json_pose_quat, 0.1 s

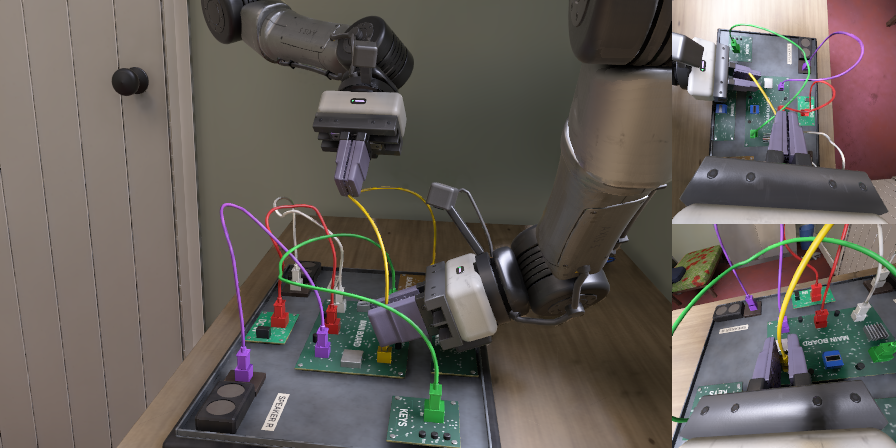R -30 -77 73, -57 73 -39, 79 62 0, 13. L 15 26 195, -57 -34 -75, -51 86 0, 1. Base. Camera -476 -478 344, 66 70 -27, 73 -68 1
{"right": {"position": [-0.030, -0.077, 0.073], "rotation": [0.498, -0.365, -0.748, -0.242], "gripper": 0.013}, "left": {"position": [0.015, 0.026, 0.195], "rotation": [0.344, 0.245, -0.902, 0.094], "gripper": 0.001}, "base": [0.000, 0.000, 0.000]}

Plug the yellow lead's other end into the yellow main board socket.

{"right": {"position": [-0.030, -0.077, 0.065], "rotation": [0.497, -0.366, -0.749, -0.242], "gripper": 0.000}, "left": {"position": [0.015, 0.027, 0.195], "gripper": 0.000}}
